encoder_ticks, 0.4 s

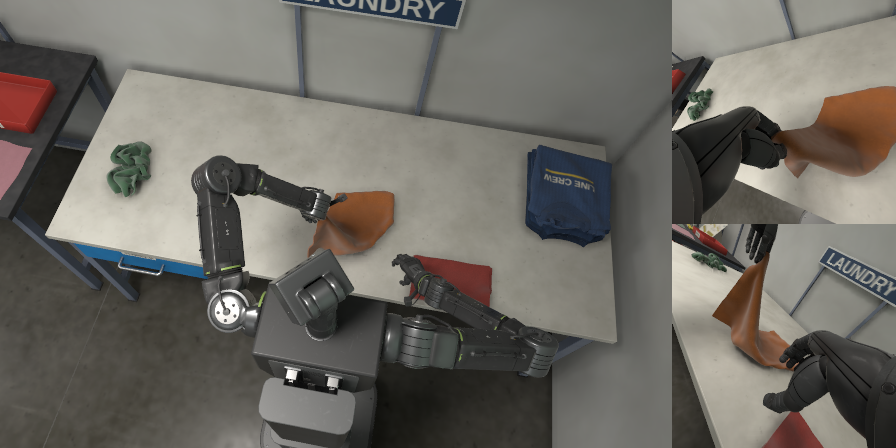R joints 27 77 -71 130 5 -22 67, 377 -182 974, 14 28 -95, 84 48 26, 46, tips 13 10 105, 18 68 105, 3 69 105, -10 69 102, -23 71 92. L joints 114 23 -132 115 73 -61 141, 480 82 1062, -8 -30 -95, -72 -64 26, 0, tips 11 -49 98, 18 -46 105, 3 -44 104, -11 -41 102, -24 -42 92. Torso joints 866. Base. Camera -242 -62 2467, 45 6 -89, 18 -98 2
2354,2919,1240,3529,2107,1797,2809,46,13,10,105,18,68,105,3,69,105,-10,69,102,-23,71,92,3343,2309,548,3354,2876,1357,3658,0,11,-49,98,18,-46,105,3,-44,104,-11,-41,102,-24,-42,92,866,0,0,2048

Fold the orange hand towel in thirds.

2354,2919,1240,3530,2107,1796,2809,46,13,10,105,18,69,105,3,69,105,-10,70,102,-23,70,92,3321,2298,558,3257,2908,1373,3575,0,16,-60,91,16,-31,98,4,-38,101,-11,-41,102,-24,-42,92,866,-29,0,2048
